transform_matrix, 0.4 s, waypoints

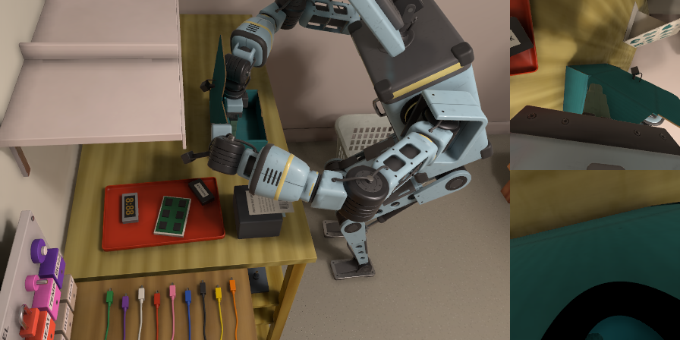R 591 7 15, 1 0 -100, 4 -100 0, 79. L 644 195 126, 6 -82 -57, 0 -57 82, 0. Base. Camera 690 1018 936, -13 -66 -74, -99 9 9
right matrix: 0.999 0.036 0.008 0.591 0.036 -0.999 0.000 0.007 0.008 0.000 -1.000 0.015; gripper: 0.079
left matrix: 0.998 -0.005 0.057 0.644 0.044 -0.574 -0.818 0.195 0.037 0.819 -0.573 0.126; gripper: 0.000
base: 0.000 0.000 0.000

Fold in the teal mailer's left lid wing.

right matrix: 0.999 0.035 0.005 0.591 0.035 -0.999 -0.003 0.006 0.005 0.003 -1.000 0.000; gripper: 0.080
left matrix: 0.959 -0.168 0.226 0.606 0.060 -0.663 -0.746 0.167 0.275 0.730 -0.626 0.131
